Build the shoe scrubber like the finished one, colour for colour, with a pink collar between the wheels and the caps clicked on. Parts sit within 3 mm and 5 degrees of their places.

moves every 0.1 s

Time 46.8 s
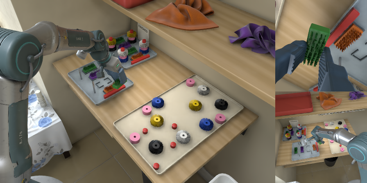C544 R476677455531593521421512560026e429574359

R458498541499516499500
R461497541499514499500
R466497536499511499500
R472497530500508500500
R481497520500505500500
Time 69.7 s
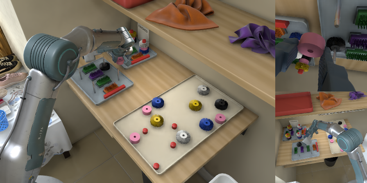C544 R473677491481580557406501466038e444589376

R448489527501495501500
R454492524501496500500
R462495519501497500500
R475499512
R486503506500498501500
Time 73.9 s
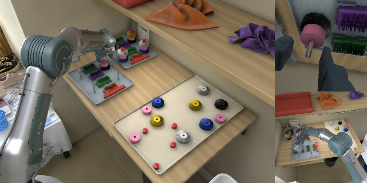C544 R450684502476580555409500459047e437594384

R524468462498502500500
R532486452496504499516
R536500448494505498500
R536506447493506497500
R536509446492507496500
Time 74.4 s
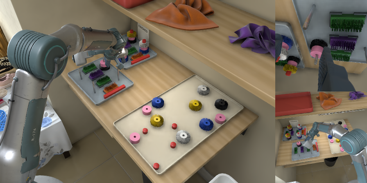C544 R467677478482584551406500466063e440582368

R536509446491507497500
R537509446490508497500
R537510446490508497500
R536509445490508497500
R536509445490508497500
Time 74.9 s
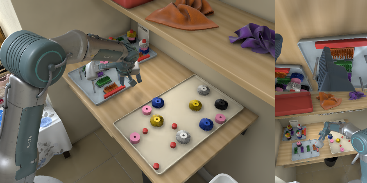C544 R484682452491591540402500478063e442577357

R537509446490508498500
R537510446490508498500
R536509446490508498500
R534508447491507499500
R531508453493506499500
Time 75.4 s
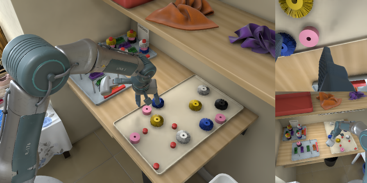C544 R504687421499597524400500494063e447575349

R526507461494504499500
R517504473495503499500
R510502484
R505501493
hold
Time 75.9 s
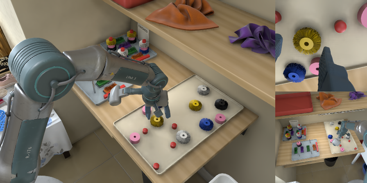C544 R513690408500598518400501498063e450575346

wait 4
R499499500
hold
R499499500
hold
hold
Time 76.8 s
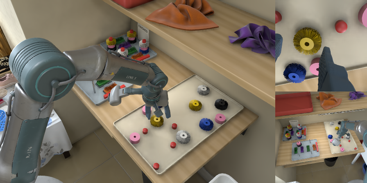C544 R513690408501598518400501498063e450576346

R499508501
R499518503
R500520503
R501515502
R500510501
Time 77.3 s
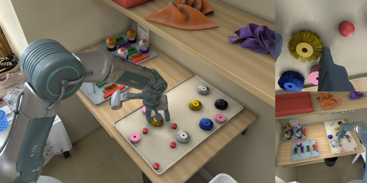C544 R513698410500598518400501498063e454578349

R500507501
R499504500
hold
hold
R500498499500500500481
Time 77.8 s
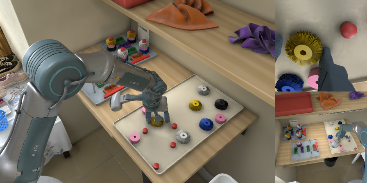C544 R513700410501598518400501498063e455579350

hold
hold
hold
hold
R499499500
hold
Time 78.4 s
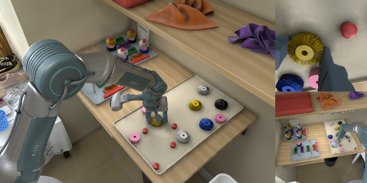C544 R513700410500598518400501498054e455579350

hold
hold
R500489499
R499477500
R494460506
R488451515
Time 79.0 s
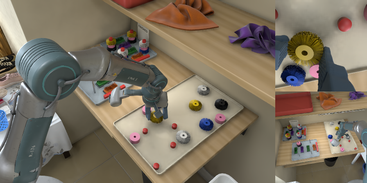C544 R513691411501598518400501498054e451576348

R479456529500501500500
R470469542
R464484550500501500500
R463493553
R462498553501502501500
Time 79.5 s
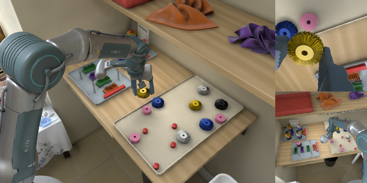C544 R499677431501599517400501500054e443576354

R462500553501502501500
R462500553501502500500
R462499553501502500500
R462499553501502500500
R463499552501502501500
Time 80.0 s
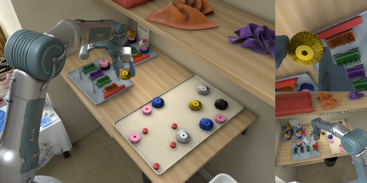C544 R477677463502599517400501505054e438583370

R463499552502503501500
R463499552
R463499552501502500500
R464499551501502500500
R468499545
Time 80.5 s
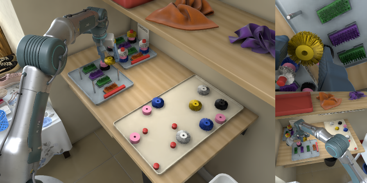C544 R458677492502599517400501510054e432598390

R473499537501501500500
R482499526
R489499515
R495498506
hold
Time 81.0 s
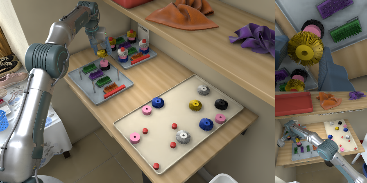C544 R449678505502598518401501511054e429611400

R500498498
hold
R500499498
R500502498
R500506498
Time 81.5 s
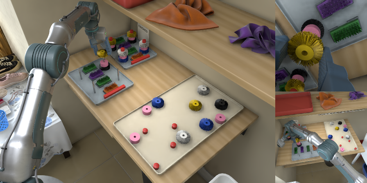C544 R449678505502598518401500510054e429611400

R500509498501500500500
R500510498
R500512499
R500516499
R500515499
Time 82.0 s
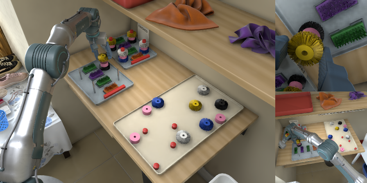C544 R449685505502598518401500511054e429611400

R500510499
R500504499
hold
hold
hold
R500499499500500500510
